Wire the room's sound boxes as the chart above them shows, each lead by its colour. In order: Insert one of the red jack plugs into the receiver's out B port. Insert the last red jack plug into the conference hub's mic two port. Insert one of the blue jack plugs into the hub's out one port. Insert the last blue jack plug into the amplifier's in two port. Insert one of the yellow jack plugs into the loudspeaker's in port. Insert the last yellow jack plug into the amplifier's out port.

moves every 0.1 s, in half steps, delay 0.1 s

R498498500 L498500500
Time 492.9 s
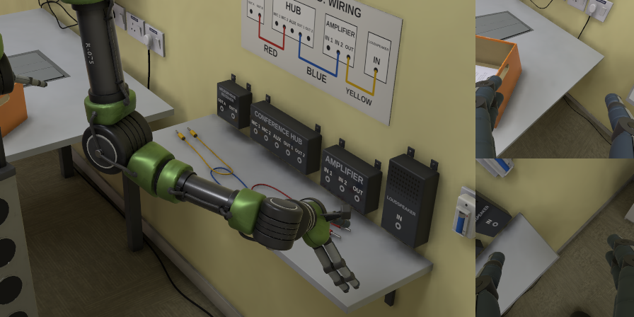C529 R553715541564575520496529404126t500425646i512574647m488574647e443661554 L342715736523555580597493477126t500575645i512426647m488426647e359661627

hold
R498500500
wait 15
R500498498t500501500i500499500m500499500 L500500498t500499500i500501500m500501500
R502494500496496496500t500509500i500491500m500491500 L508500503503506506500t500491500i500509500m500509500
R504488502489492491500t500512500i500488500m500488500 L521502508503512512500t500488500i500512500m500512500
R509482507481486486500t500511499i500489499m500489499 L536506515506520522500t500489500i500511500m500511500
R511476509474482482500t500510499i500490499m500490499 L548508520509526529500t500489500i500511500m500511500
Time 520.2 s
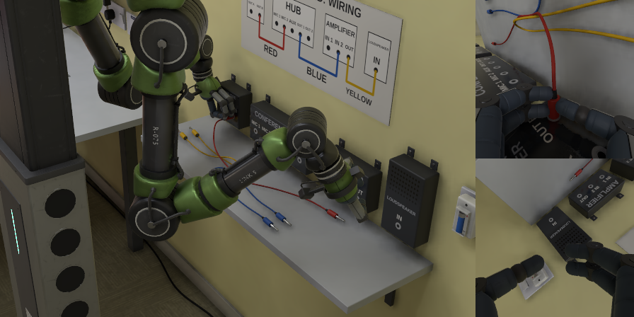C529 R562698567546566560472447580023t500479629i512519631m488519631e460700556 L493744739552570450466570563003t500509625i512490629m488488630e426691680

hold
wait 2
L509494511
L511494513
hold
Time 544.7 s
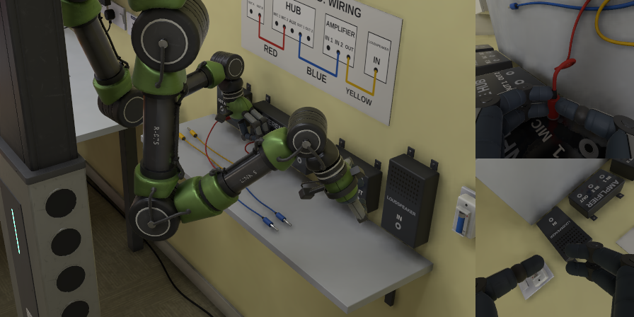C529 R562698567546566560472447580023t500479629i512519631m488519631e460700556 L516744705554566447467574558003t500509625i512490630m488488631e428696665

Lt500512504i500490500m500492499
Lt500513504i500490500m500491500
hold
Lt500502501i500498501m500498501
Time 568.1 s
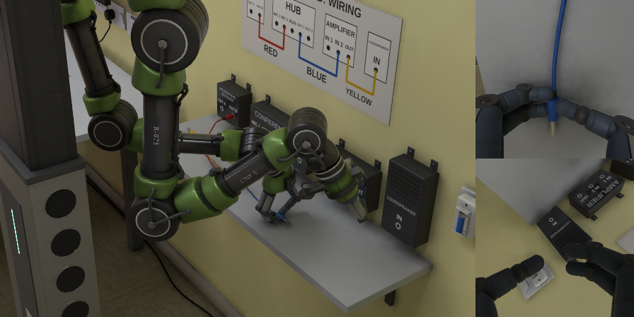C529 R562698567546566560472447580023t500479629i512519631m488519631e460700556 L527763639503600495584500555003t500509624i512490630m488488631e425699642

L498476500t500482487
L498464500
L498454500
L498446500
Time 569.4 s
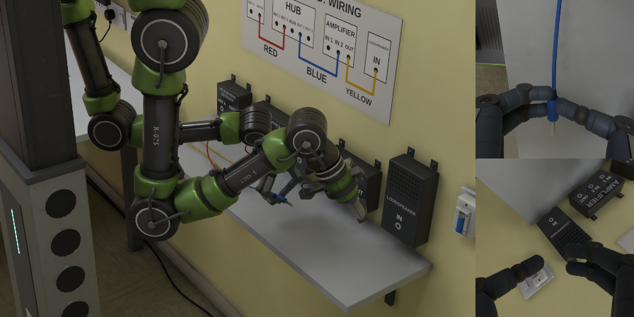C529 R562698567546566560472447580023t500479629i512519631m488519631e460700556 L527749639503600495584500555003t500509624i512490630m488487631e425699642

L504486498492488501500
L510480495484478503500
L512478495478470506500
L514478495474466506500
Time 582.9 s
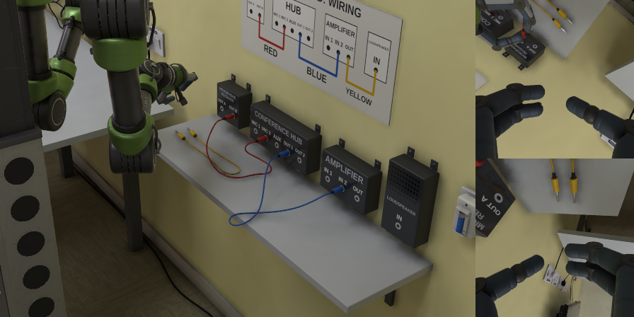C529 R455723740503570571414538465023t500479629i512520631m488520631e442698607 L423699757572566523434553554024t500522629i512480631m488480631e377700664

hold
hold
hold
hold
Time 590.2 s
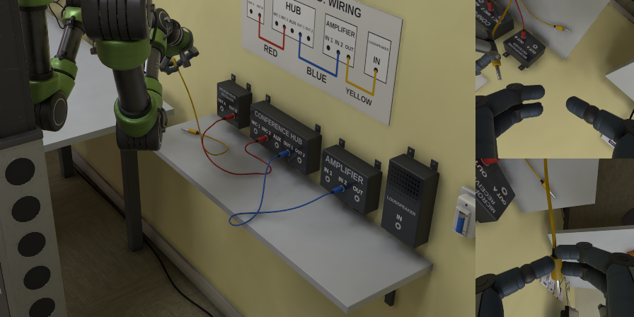C529 R456703740491585552411517457003t500491625i512509629m488513631e443692623 L423699756572566523434553554024t500522629i512480631m488480631e377700664

R518378452527504510500
R536400428525508508500
R550424411521510506500
R563456396513514507500
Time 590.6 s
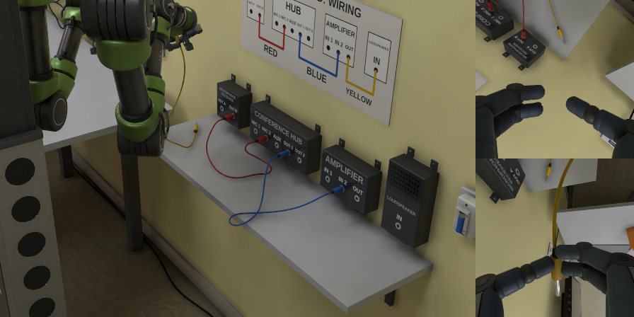C529 R458682734488575565410519462003t500491625i512509629m488513631e445693620 L423699756572566523434553554024t500522629i512480631m488480631e377700664

R570482389507516507500
R574504387501518508500
R574516387497520508500
R574522387493522509500
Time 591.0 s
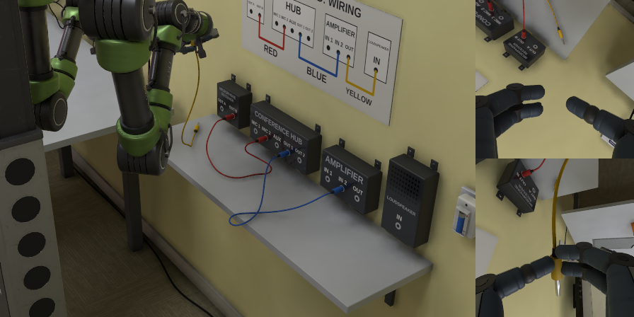C529 R472677714492570571405517472003t500491625i512509629m488513631e447698607 L423699756572566523434553554024t500522629i512480631m488480631e377700664

R574524387493524509500
R574524389491524511500
R574524389491526511500
R574526389491526511500
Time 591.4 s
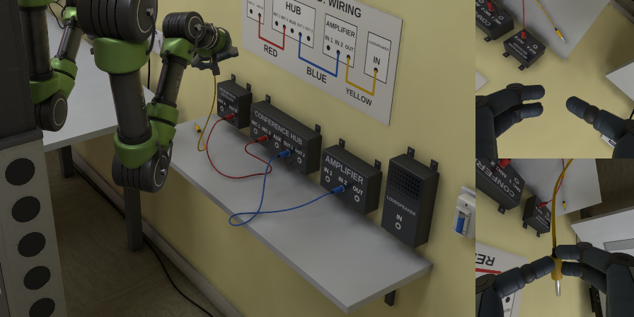C529 R485682695497573568402510485003t500491625i512509629m488513631e447700595 L423699756572566523434553554024t500522629i512480631m488480631e377700664

R574528391491528511500
R574532393489530513500
R575536395489532515500
R577542396488534517500
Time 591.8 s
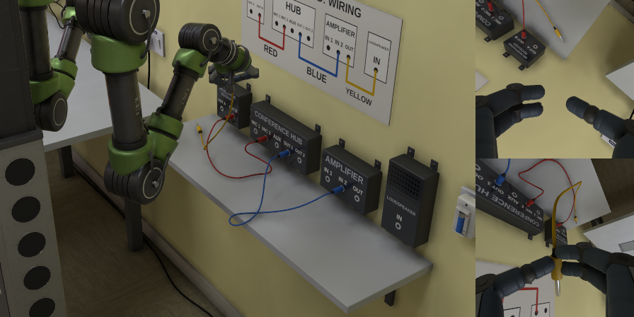C529 R498687676502576564400502501003t500491625i512509629m488513631e445701586 L423699756572566523434553554024t500522629i512480631m488480631e377700664

R577548400488534517500
R577554402486534519500
R578558406486534521500
R578562408486534523500
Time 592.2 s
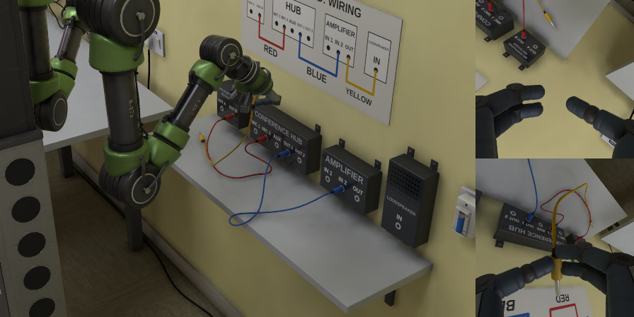C529 R510694661505581559402493518003t500491625i512509629m488513631e443701583 L423699756572566523434553554024t500522629i512480631m488480631e377700664

R578566412488532525500
R578570414488532527500
R579574418489530529500
R579574420489530531500
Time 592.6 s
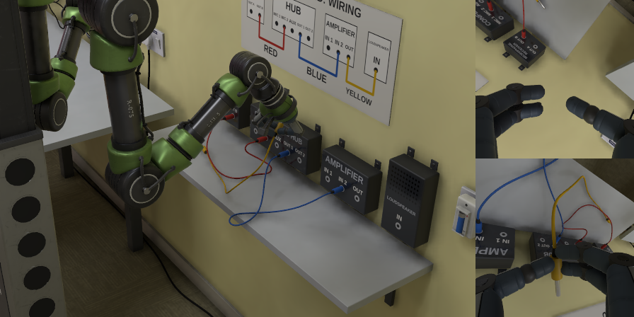C529 R526707645503586551411479540003t500491625i512509629m488513631e445701584 L423699756572566523434553554024t500522629i512480631m488480631e377700664

R577576421489528531500
R579578422491528533500
R580580426491526533500
R582584432491524535500
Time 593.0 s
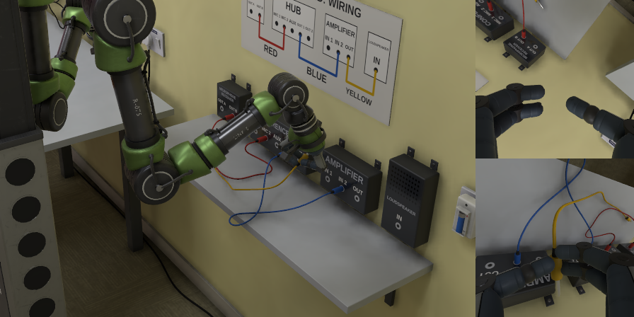C529 R539721632493588547424465555003t500491625i512509629m488513631e454700587 L423699756572566523434553554024t500522629i512480631m488480631e377700664

R581588440489520535500
R576588457487516537500
R568582474487510537500
R551564489489506533500
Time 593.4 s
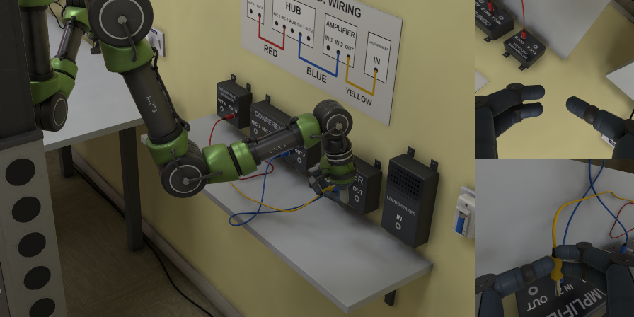C529 R553736622479588543440453565003t500491625i512509629m488513631e469697590 L423699756572566523434552554024t500522629i512480631m488480631e377700664

R534544499492502527500
R514524503
hold
R498502500498500500500
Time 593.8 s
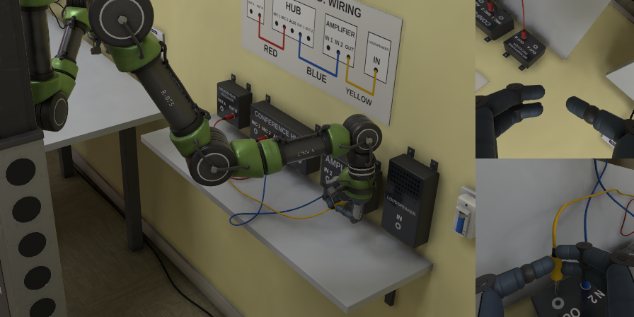C529 R559744622466585540449448568003t500491625i512509629m488513631e484691592 L424699756572566523434552554024t500522629i512480631m488480631e377700664

R498498500
hold
hold
hold
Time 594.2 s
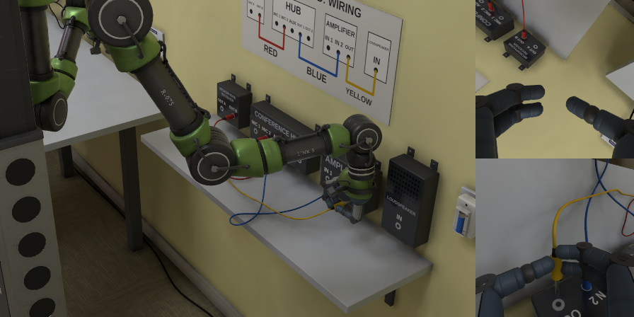C529 R559744622466586539449448568003t500491625i512509629m488513631e484691592 L423699756572566523434552554024t500522629i512480631m488480631e377700664

hold
R498498502
hold
hold
hold
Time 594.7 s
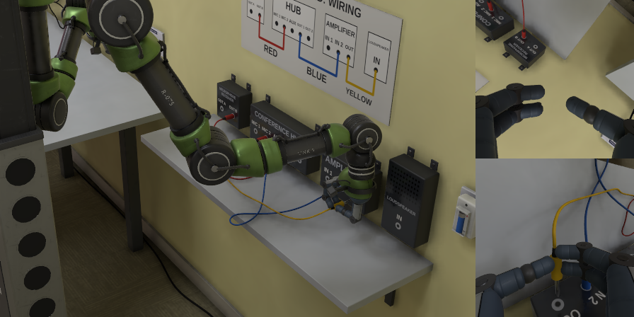C529 R559744622466586539448448568003t500491625i512509629m488513631e484691593 L423699756572566523434552554024t500522629i512480631m488480631e377700664

R496492482
R496486462
R494476434
R496470414
R501468401
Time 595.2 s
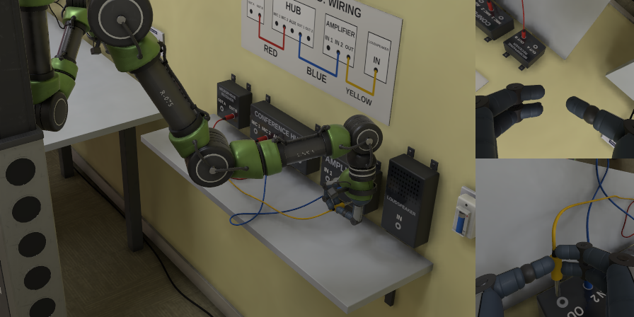C529 R559742617467586539449448568003t500491625i512509629m488512631e483691591 L423699756572566523434552554024t500522629i512480631m488480631e377700664

R512470396500500502500
R529478399
R545484403
R558494410498498500500
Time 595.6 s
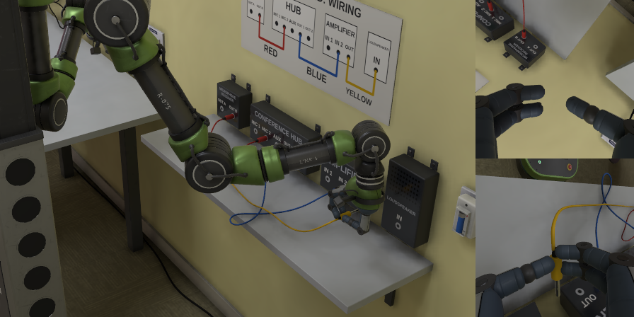C529 R561737600466585540449448568003t500491625i512509629m488512631e485691585 L423699756572566523434552554024t500522629i512480631m488480631e377700664

R565502424
R567520466
R565534508498500500500
R551540535
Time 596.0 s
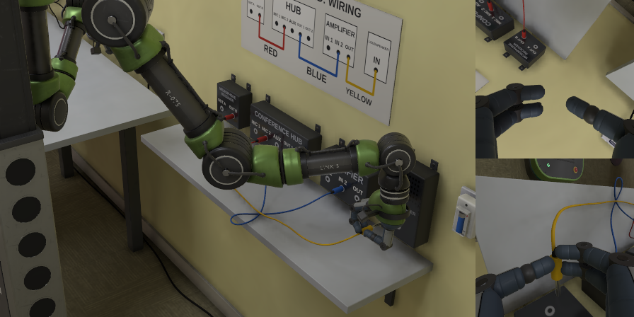C529 R572738587465585539449448568003t500491625i512509629m488512631e495685581 L424699756572566523434552554024t500522629i512480631m488480631e377700664

R536532541
R517520531
hold
hold
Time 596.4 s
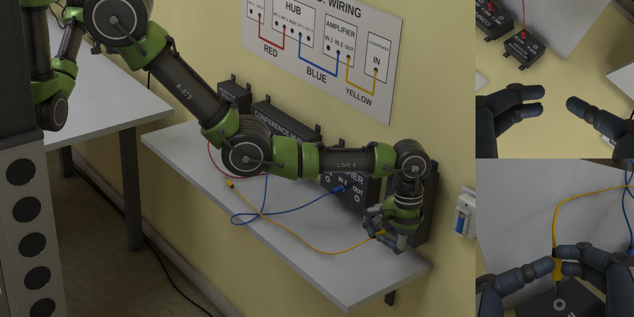C529 R579744593465585539449448568003t500491625i512509629m488512631e504679583 L424699756572566523434552554024t500522629i512480631m488480631e377700664

hold
hold
hold
hold
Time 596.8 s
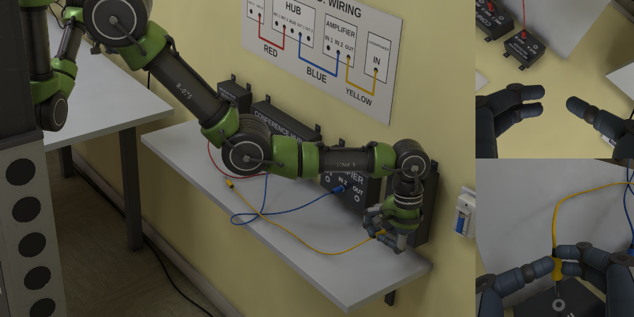C529 R579744594465585539449448569003t500491625i512509629m488512631e503679583 L423698756572566523434552554024t500522629i512480631m488480631e377700664

R507498507
R515500513
R519500514
R515500511
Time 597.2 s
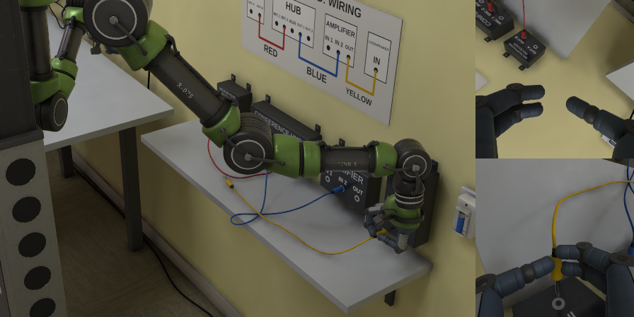C529 R580745595465585539449448569003t500491625i512509629m488512631e505678584 L423699756572566523434552554024t500522629i512480631m488480631e377700664

R511498509502502498500
R511496507504504496500
R513494507507506489500
R513494507509510487500
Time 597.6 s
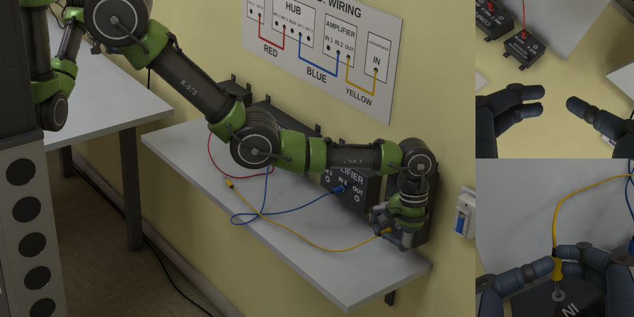C529 R583745596466585539449448569003t500491625i512509629m488513631e507675584 L424699756572566523434552554024t500522629i512480631m488480631e377700664

R513494507512512483500
R513492507512514481500
R511492505511510485500
hold
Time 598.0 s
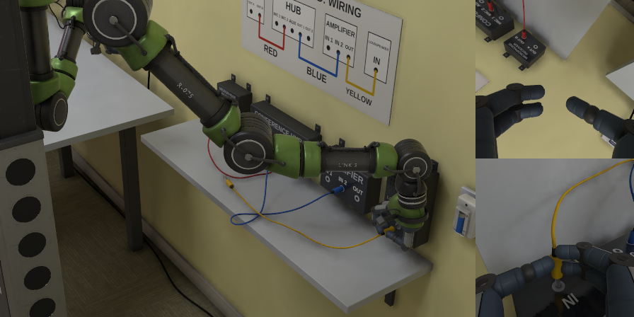C529 R585745598476585546449448569003t500491625i512509629m488513631e504679583 L423699756572566523434552554024t500522629i512480631m488480631e377700664

R504496504
hold
hold
hold
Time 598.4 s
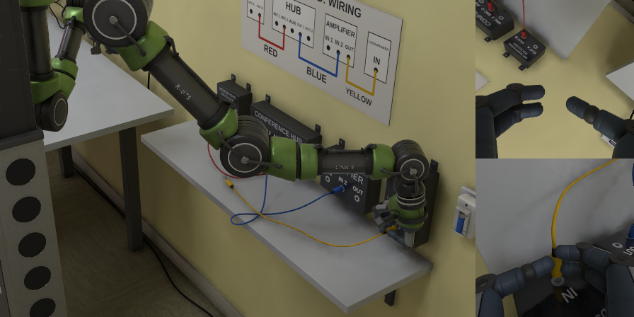C529 R587744599480585549449448568003t500491625i512509629m488512631e503679583 L424699756572566523434552554024t500522629i512480631m488480631e377700664

hold
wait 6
R502494502
R507494505
R511494507
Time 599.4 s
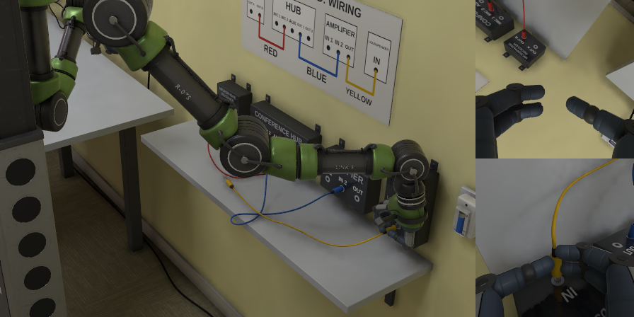C529 R587744599480585549449448568003t500491625i512509629m488512631e503679583 L423699756572566523434552554024t500522629i512480631m488480631e377700664

R513494509
R515494511
R517494512
R517494512
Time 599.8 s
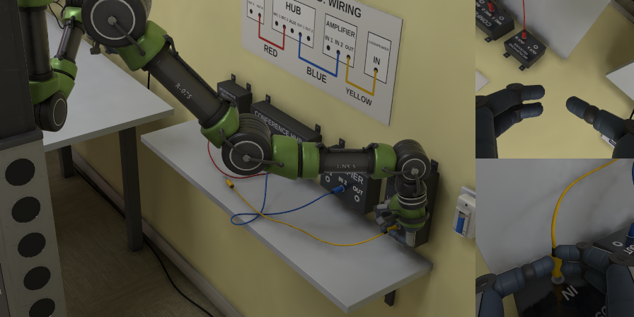C529 R587744599479585549449448568003t500491625i512509629m488513631e504678583 L423698756572566523434552554024t500522629i512480631m488480631e377700664

R515494511
R511496509
hold
hold
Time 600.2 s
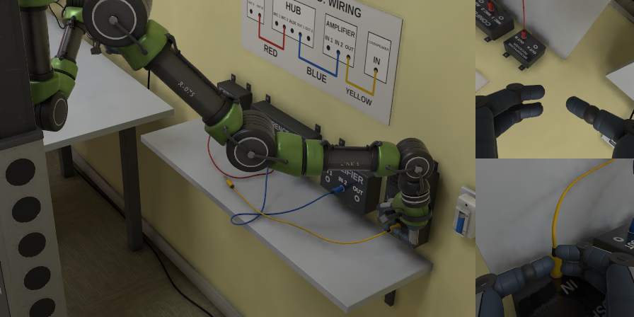C529 R589744600479585549449448568003t500491625i512509629m488513631e506677584 L424699756572566523434552554024t500522629i512480631m488480631e377700664

hold
hold
R509494507
R511494509
R513494509
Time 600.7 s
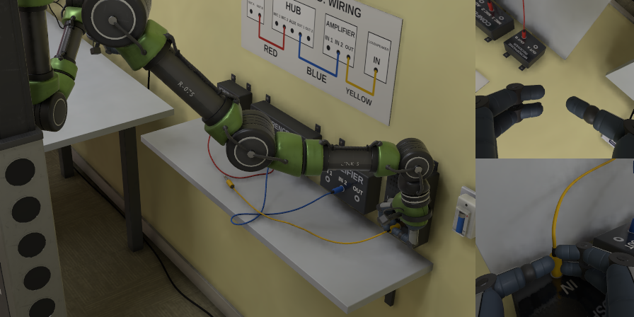C529 R589744600480585549449448568003t500491625i512509629m488513631e506676584 L423699756572566523434552554024t500522629i512480631m488480631e377700664

hold
R509494505
R504494504
R500494500
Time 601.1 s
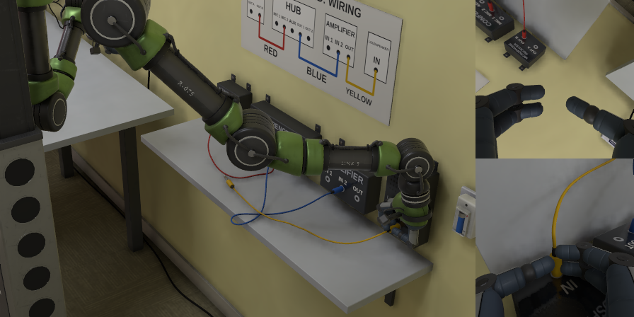C529 R589744600480585549449448568003t500491625i512509629m488513631e506676584 L423698756572566523434552554024t500522629i512480631m488480631e377700664

R498494498
hold
hold
R498496500
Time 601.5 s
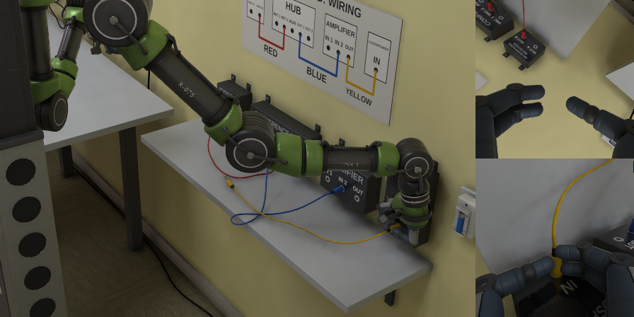C529 R589744600480585549449448568003t500491625i512509629m488512631e505677584 L424699756572566523434552554024t500522629i512480631m488480631e377700664

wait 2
Rt500517487i500484490m500481487
Rt500507495i500494495m500491493
Rt500493502i500506500m500503498
Rt500488504i500511501m500508499
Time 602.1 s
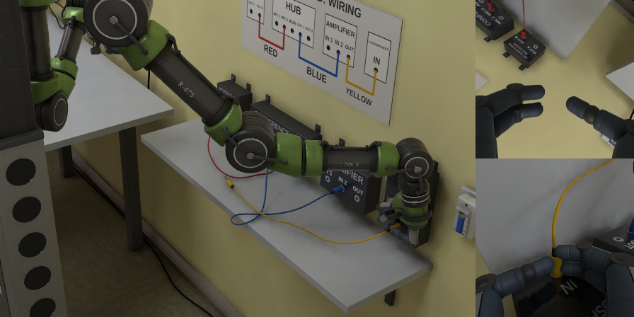C529 R589744600480585549449448568003t500491625i512509629m488512631e505677584 L423699756572566523434552554024t500522629i512480631m488480631e377700664

Rt500487504i500512501m500509500
R496498500i500507501m500506501
Rt500497501
hold
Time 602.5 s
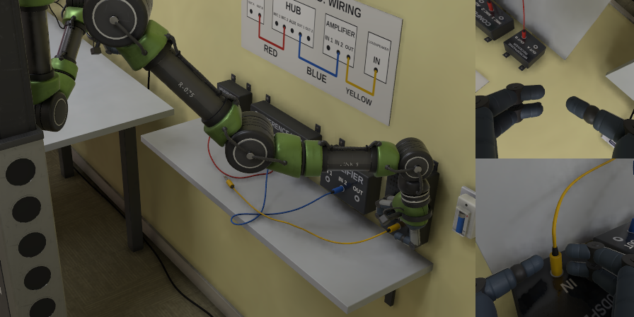C529 R589744600480585549449448568025t500478629i512520630m488520630e505677584 L424699756572566523434552554024t500522629i512480631m488480631e377700664

R495488494t500501500
R490468483
R475446464500496498500
R451430448497488494500
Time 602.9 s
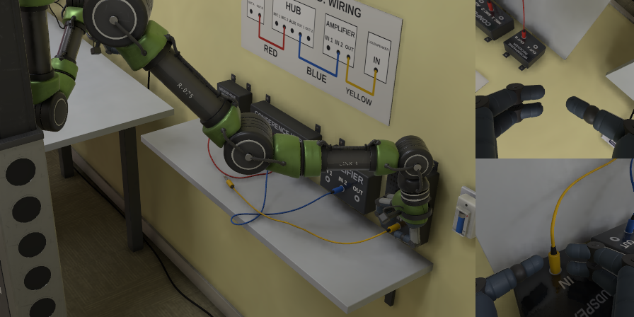C529 R588741599480585549449448568025t500479630i512520630m488520630e504678583 L424699756572566523434552554024t500522629i512480631m488480631e377700664

R422432459495478490500
R401444497495468488500
R391464542493460487500
R393480578493458485500
